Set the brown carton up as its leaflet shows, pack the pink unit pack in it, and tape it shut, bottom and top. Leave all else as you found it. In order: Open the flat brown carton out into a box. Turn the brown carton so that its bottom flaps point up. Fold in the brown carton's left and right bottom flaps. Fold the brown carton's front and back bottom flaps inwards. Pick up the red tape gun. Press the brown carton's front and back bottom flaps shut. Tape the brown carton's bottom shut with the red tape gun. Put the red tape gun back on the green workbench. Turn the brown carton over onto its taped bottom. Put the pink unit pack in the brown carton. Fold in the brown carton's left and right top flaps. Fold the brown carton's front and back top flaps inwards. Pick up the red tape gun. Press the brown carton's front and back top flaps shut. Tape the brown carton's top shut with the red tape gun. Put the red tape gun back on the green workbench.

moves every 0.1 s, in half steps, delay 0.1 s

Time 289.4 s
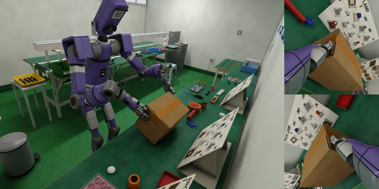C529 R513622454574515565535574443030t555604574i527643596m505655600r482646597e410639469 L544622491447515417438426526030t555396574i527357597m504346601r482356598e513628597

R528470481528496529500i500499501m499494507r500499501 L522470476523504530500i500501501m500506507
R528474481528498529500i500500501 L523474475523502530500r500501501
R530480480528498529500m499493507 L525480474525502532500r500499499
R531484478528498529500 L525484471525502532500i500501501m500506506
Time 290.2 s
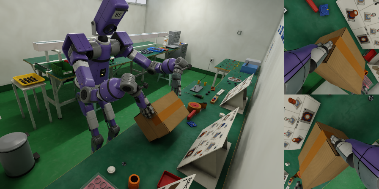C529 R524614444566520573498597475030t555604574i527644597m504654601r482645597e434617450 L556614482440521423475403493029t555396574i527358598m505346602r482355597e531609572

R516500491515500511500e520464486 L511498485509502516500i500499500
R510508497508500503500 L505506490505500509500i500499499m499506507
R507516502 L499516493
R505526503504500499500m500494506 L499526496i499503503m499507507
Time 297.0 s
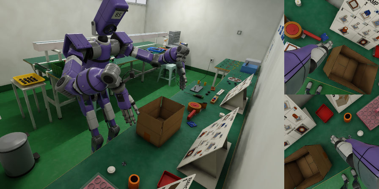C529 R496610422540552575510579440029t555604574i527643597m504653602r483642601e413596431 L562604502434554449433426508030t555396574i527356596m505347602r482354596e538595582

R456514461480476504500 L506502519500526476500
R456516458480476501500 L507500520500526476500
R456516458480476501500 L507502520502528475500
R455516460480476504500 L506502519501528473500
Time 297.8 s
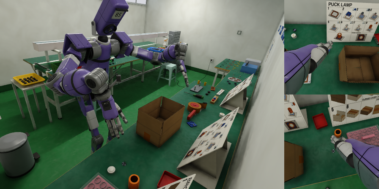C529 R477617405513574566531560427029t555604574i527643597m504653602r483642601e403592429 L565605511444579475420454538030t555396574i527356596m505347602r482353596e538593588

R455516462480476504500 L505502522500528476500
R455516462479476503500 L505502522501526473500
R457516463480478501500 L504502520501526473500
R455516462481476503500 L503502521502528475500
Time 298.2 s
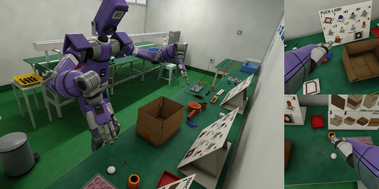C529 R467621396501583556544550425029t555604574i527643597m504653602r483642601e398591429 L567606516456589486422470554030t555396574i527356596m505347602r482353596e537593593

R457516463481476503500 L504502520500528476500
R455516462479476503500 L505504522500528476500
R456516464480478501500 L504504523500526476500
R455516462480476501500 L504504523501528473500
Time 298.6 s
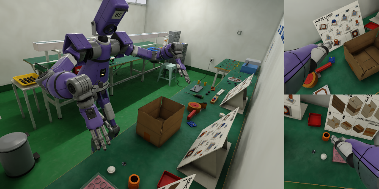C529 R457624388491590543556540427029t555604574i527643597m504653602r483642601e392591429 L568607521470595494430482569030t555396574i527356596m505347602r482353596e536592599

R453516461481476503500 L504504523501528473500
R456516464480476504500 L503504521500526476500
R455518462480478504500 L503504521500528476500
R455518462480476501500 L502504524502528475500
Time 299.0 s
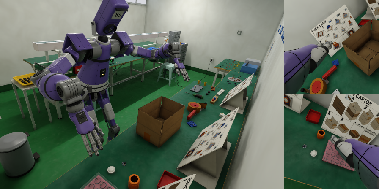C529 R448628379483595527567531433029t555604574i527643597m504653602r483642601e386590430 L569608526489599499443494582030t555396574i527356596m505347602r482353596e533592606

R464512470484482500500 L503502519502522480500
R480506486
R497502497498498501500 L501502502
R503500500
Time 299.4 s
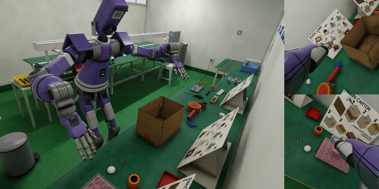C529 R441630374480597517574526438029t555604574i527643597m504653602r483642601e381589431 L570609529500600500453500589030t555396574i527356596m505347602r482353596e531590612

hold
hold
Rt501500500r500501499
Rt511493504i499496505m500498502
Rt523468520i497487513m500487511r501495504
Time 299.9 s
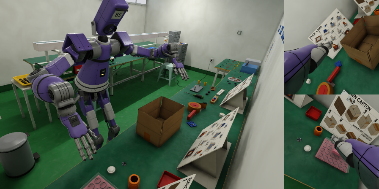C529 R442630374480596517574526438029t555604574i527643597m504653602r483642601e381589431 L570609529500600500453500588030t555396574i527356596m505347602r482353596e531590612

Rt513438538i495473522m500472518r503482514
Rt479415545i496473520m500469517r504476516
Rt442416529m500473511r503475512
Rt451447511i499487506m500481505r502483505
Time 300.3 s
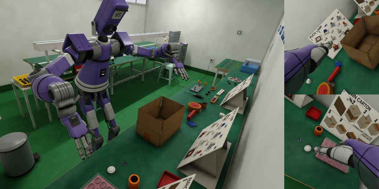C529 R442630374480596517574526438063t571544613i522619618m504627620r486625616e381589431 L570609529500600500453500588030t555396574i527356596m505347602r482353596e531590612

Rt468472498m500488502r501491502
hold
Rt493495499
hold
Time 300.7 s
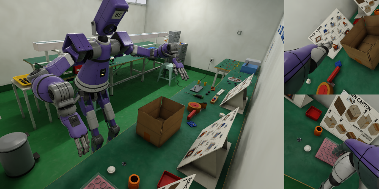C529 R442630374480596517574526438096t518489623i521606624m504607625r488608621e381589431 L570609529500600500453500588030t555396574i527356596m505347602r482353596e531590612

hold
Li500501501
Lt511508504i499505506m500502502
Lt523533521i497513514m499513511r501507507
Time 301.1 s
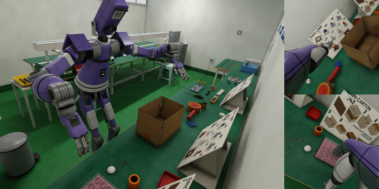C529 R442630374480596517574526438096t515488623i521606624m504607625r488607621e381589431 L570609529500600500453500588030t555396574i527356597m505347602r482353596e531590612

Lt514562538i495527522m499529519r503516515
Lt479584545i496527519m499533517r504527520
Lt441584529i497518511m500531511r504525516
Lt451553511i499513506m500519504
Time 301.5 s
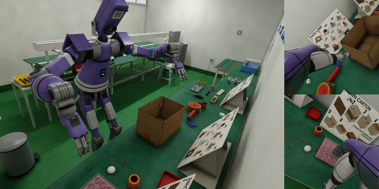C529 R442630374480596517574526438096t515488623i521606624m504607625r488607621e381589431 L570609529500600500453500588063t571456613i522381618m504375621r485370611e531590612

Lt468528498r501513505
hold
Lt493505498 B501499500
B508496502
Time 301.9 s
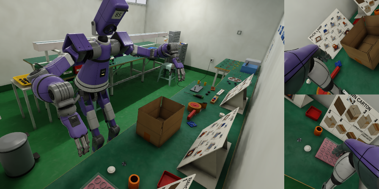C529 R442630374480596517574526438096t515488623i521606624m504607625r488607621e381589431 L570609529500600500453500588096t518511623i521394624m504393625r487391621e531590612

B521490505
B536484508
B546479510
B550477511
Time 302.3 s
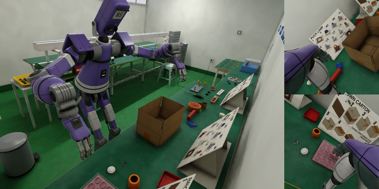C529 R447629367480597516575526439096t515488623i521606624m504607625r488607621e386589423 L574608524500600500452500588096t515512623i521394624m504393625r487393622e534590605

B548478510
B541482509
B527488506
B512494503
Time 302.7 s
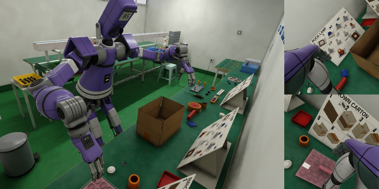C529 R463631347479596517576527441096t515488623i521606624m504607625r488607621e400589402 L585609507500600501449499586096t515512623i521394624m504393625r487393622e542590589

L495496509499500498500
hold
hold
hold
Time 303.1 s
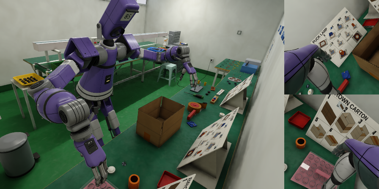C529 R465630345479596516577526441096t515488623i521606624m504607625r488607621e402589398 L586608506500600500449500586096t515512623i521394624m504393625r487393622e543590586

hold
hold
hold
hold
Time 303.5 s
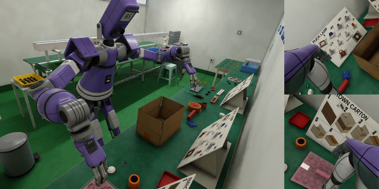C529 R465630344479596516577526441096t515488623i521606624m504607625r488607621e402589399 L586609505500600500449500586096t515512623i521394624m504393625r487393622e543590587

hold
hold
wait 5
E499500
E485501
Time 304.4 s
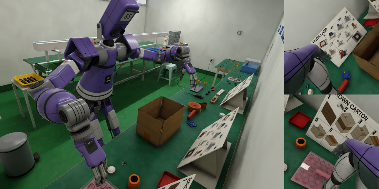C529 R465630344479596516577526441096t515488623i521606624m504607625r488607621e402589398 L586609505500600500449500586096t515512623i521394624m504393625r487393622e543590587

E458502
E426504
E403505
E397505
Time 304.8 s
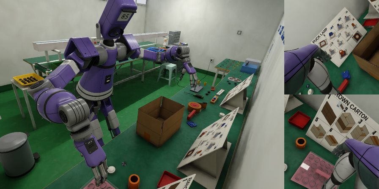C529 R465630344479596516577526441096t515488623i521606624m504607625r488607621e402589398 L586609505500600500449500586096t515512623i521394624m504393625r487393622e543590587

E413505
E445503
hold
hold
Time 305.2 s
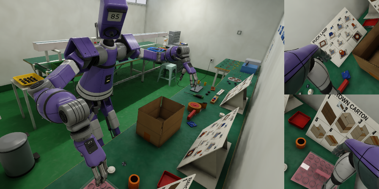C529 R465630344479596516577526441096t515488623i521606624m504607625r488607621e402589398 L586609505500600500449500586096t515512623i521394624m504393625r487393622e543590587

hold
hold
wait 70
R498506499t500503501i500498501m500499500r500499500
R495538492t500508501i500489501m500493500r500493500
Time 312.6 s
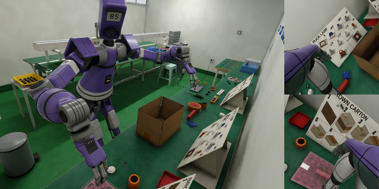C529 R465630344479596516577526441096t515488623i521606624m504607625r488607621e402589398 L586609505500600500449500586096t515512623i521394624m504393625r487393622e543590587

R491574484500498500500t500513501i500484501m500488500r500488500
R488594481500496500500t500513500i500487500m500487500r500488500
R486596480t500512500i500490500m500488500r500488500
R485596482498498499500t500512500i500488500m500488500r500488500
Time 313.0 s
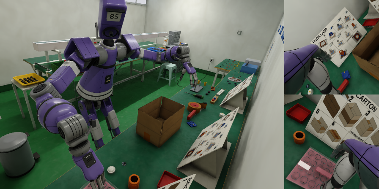C529 R463645341479596516578527443073t515503624i521589625m504593625r488594621e403593399 L586609505500600500449500586096t515512623i521394624m504393625r487393622e543590587

R489588483498498499500t500512500i500489500m500488500r500488500
R493556489t500505500i500495500m500490500r500490500
Rt500503500i500498500m500495500r500495500
Ri500498500m499500500r500497500
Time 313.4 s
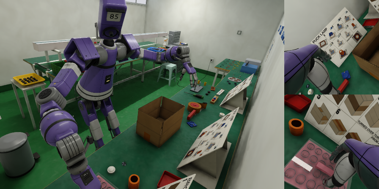C529 R461660338479597516578526444049t515514624i521578625m504579625r488580622e406600401 L586609505500600500449500586096t515512623i521394624m504393625r487393622e543590587

Rt500510499i500493499m500498500
Rt499500500i500499500m499500500
Rt500507499i500497500m500496500
Rt500497500i500503500m500499500
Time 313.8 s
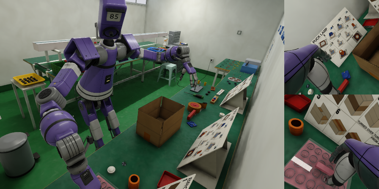C529 R461660338479597515578526443043t515518624i521575625m504578625r488578622e406600401 L586609505500600500449500586096t515512623i521394624m504393625r487393622e543590587

hold
Ri500503500m500501500
hold
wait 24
R499524497
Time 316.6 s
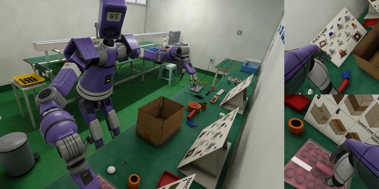C529 R461660338479597515578526443045t515517624i521577625m504577625r488578622e406600401 L586609505500600500449500586096t515512623i521394624m504393625r487393622e543590587

R499546497
R501556498
R501546498
R500526500
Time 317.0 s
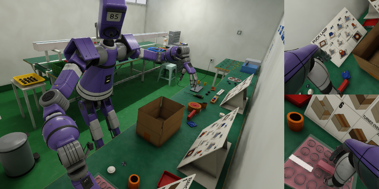C529 R461669338479597515578526443045t515517624i521577625m504577625r488578622e409602402 L586609505500600500449500586096t515512623i521394624m504393625r487393622e543590587

R500510500
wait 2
Ri500502501
hold
Ri500503501
hold
Rt500502500i500499500m500498500r500498500
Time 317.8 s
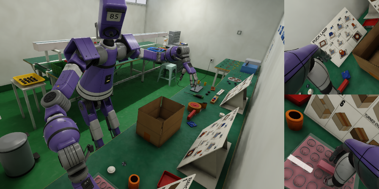C529 R461670338480597515578525443044t515516624i521575625m504577625r488578622e410604402 L586609506500600500449500586096t515512623i521394624m504393625r487393622e543590587

Rt500505500i500496500m500495500r500495500
hold
Rt500504500i500496500m500495500r500495500
Rt500504500i500496500m500495500r500495500
Ri500496500m500495500r500495500
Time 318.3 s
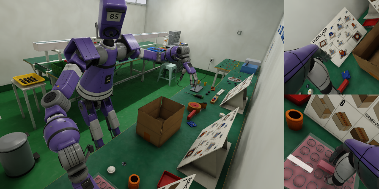C529 R461670338480597515578525443035t515521624i521571625m504572625r488573622e410604402 L586609506500600500449500586096t515512623i521394624m504393625r487393622e543590587

Rt500503500i500497500m500495500r500495500
Rt500504500i500497500m500495500r500495500
Ri500497500m500495500r500495500
Rt500504500i500497501m500495500r500495500
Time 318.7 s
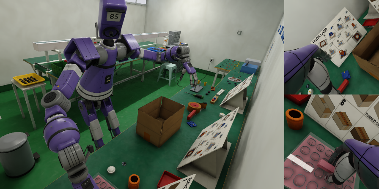C529 R461671338479597515578526443026t515525624i521566625m504565625r488566622e410604402 L586609506500600500449500586096t515512623i521394624m504393625r487393622e543590587

Rt500504500i500497501m500495500r500495500
Rt500504500i500497500m500495500r500495500
Rt500504500i500495500m500500499r500495500
Rt500504500i500495500m500501499r499500500
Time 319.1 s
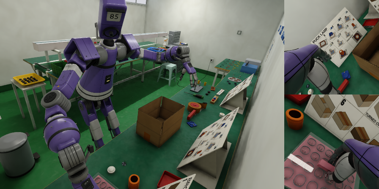C529 R461671338479597515578526443016t515530624i521562625m504561626r488560622e411604402 L586609505500600500449500586096t515512623i521394624m504393625r487393622e543590587

Rt500499500i500495500m500501500
Rt501510497i500495498m500496499r500497499
Rt502522492i499489495m500492498r501496498
Rt503532486i499483492m501490496r501495498
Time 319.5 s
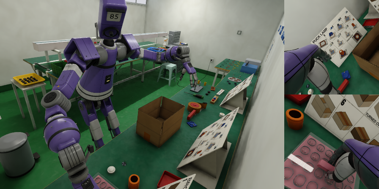C529 R461671338479597515578526443014t515531624i521560626m504561625r487560622e411604402 L586609506500600500449500586096t515512623i521394624m504393625r487393622e543590587

hold
Ri499483493m501491496
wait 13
R500472500
R501444503
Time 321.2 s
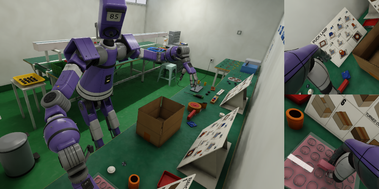C529 R461671338479597515578526444011t515533624i521559625m505559625r488559621e410604402 L586609505500600500449500586096t515512623i521394624m504393625r487393622e543590587

R504424506
R511420515
R517412523e473464492
R522410534
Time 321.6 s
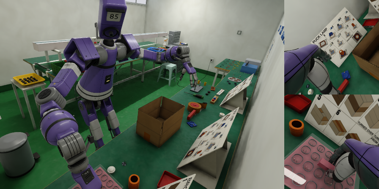C529 R462657339479597515578526443010t516534623i521560625m505559625r488558621e405599401 L586608505500600500449500586096t515512623i521394624m504393625r487393622e543590587

R526404540
R529406543
R532410546
R537418550t502528488i499481492m500490496r500497499
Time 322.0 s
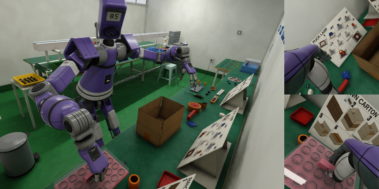C529 R467638347479597515578526443010t516534623i521560625m505559625r488558621e401592400 L586609505500600500449500586096t515512623i521394624m504393625r487393622e543590587

R542434558
R549448569501498498500
R555462580
R558472584
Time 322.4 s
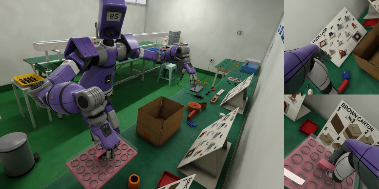C529 R476624360479597514579525444010t516534623i523559625m504559625r487558621e402590399 L586609505500600500449500586096t515512623i521394624m504393625r487393622e543590587

R558476586501500498500
R560476586499500497500
R560476586e547506494
R561476587
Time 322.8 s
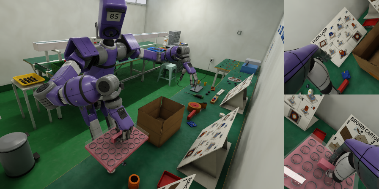C529 R488619378481597514579524444010t516534623i523559625m504559625r487558621e409592398 L586609505500600500449500586096t515512623i521394624m504393625r487393622e543590587

R560476586501500498500
R561478589499498497500
R558486586
R559492588499500497500e568498506
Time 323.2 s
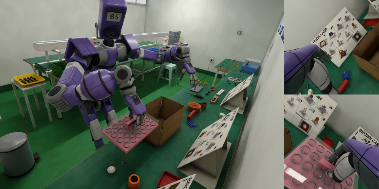C529 R500614396482597513580522444010t516534623i523559625m504559625r487558621e422594398 L586608505500600500449500586096t515512623i521394624m504393625r487393622e543590586

R559496588e564486507
R559500588499500497500e564478507
R561504589499498497500e570484511
R561504589499498497500e574480515
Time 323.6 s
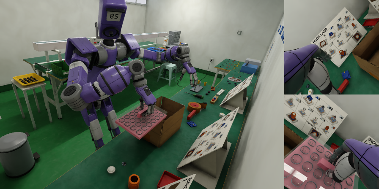C529 R512613415483598512580521443010t516534623i523559625m504559625r487558621e436592400 L586608505500600500449500586096t515512623i521394624m504393625r487393622e543590587

R561502587500500496500e575480522
R560500586500500496500e574474525
R559504588500500496500m500489494r501496499e577480533
R560506591497500497500e580490543
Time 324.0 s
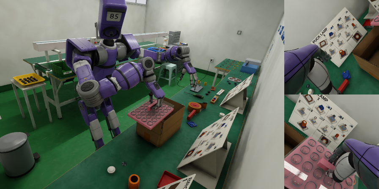C529 R525614433485598511580518444010t516534623i523559625m504559625r487558621e452588404 L586608505500600500449500586096t515512623i521394624m504393625r487393622e543590587

R558512586497500497500e577502550
R560516586e573506555
R558526586500498496500e565498554
R552530579e556488549
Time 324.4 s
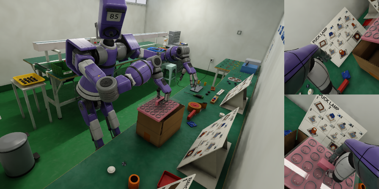C529 R537617452487599509581516443010t517534623i523559625m503558625r488558621e468587414 L586609505500600500449500586096t515512623i521394624m504393625r487393622e543590587

R529520547499500497500e534490530
R509506516
hold
R499498497
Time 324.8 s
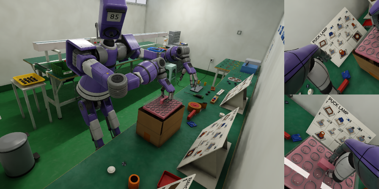C529 R545622463488599508581514443010t517534623i523559625m503558625r488557621e476586422 L586609506500600500449500586096t515512623i521394624m504393625r487393622e543590587

Rt500528488i497480491
hold
hold
hold
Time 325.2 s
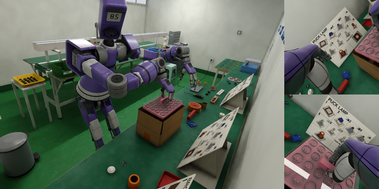C529 R544622463488599508581514444010t516534623i520559625m503558625r488557621e476586421 L586609505500600500449500586096t515512623i521394624m504393625r487393622e543590587

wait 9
Rt500527488r500498499
hold
hold
hold
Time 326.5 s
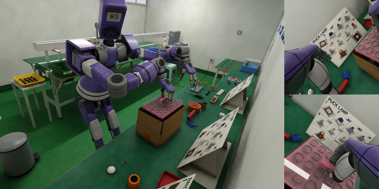C529 R544622463488599508581514444010t516534623i520559625m503558624r488557621e476586421 L586609505500600500449500586096t515512623i521394624m504393625r487393622e543590587

hold
hold
hold
Rt499527489
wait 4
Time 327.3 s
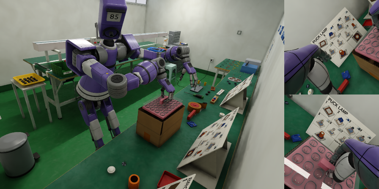C529 R544622463488599508581514444010t515533624i520559625m503558624r488557621e476586421 L586609505500600500449500586096t515512623i521394624m504393625r487393622e543590587

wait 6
Rm502490495r500499500
hold
hold
Rm501491496r500497499
hold
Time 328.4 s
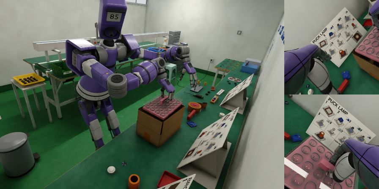C529 R544622463488599508581514444010t515533624i520559625m504558625r488558622e476586421 L586609505500600500449500586096t515512623i521394624m504393625r487393622e543590587

hold
hold
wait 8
R501520498
R501544498
